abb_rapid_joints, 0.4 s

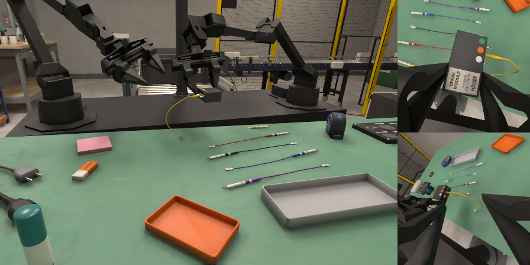R joints 50 -25 143 112 -6 95, 312 -200 164, 63 59 -50, 48 -80 -35, 58. L joints 75 50 34 145 -91 72, 319 -61 120, 57 9 -82, 1 -100 -10, 44. Camera 968 -283 275, -89 28 -37, 29 96 2
T_ROB_R: MoveAbsJ [50.3,-24.6,142.6,112.5,-6.4,94.8], vmax, fine, tool0;
T_ROB_R: g_MoveTo 57.9;
T_ROB_L: MoveAbsJ [75.3,50.1,34.0,145.3,-91.3,71.8], vmax, fine, tool0;
T_ROB_L: g_MoveTo 43.8;

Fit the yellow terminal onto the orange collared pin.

T_ROB_R: MoveAbsJ [58.8,-23.8,140.3,127.6,-30.9,86.8], vmax, fine, tool0;
T_ROB_R: g_MoveTo 63.9;
T_ROB_L: MoveAbsJ [74.4,51.0,45.4,147.3,-79.0,76.7], vmax, fine, tool0;
T_ROB_L: g_MoveTo 33.8;
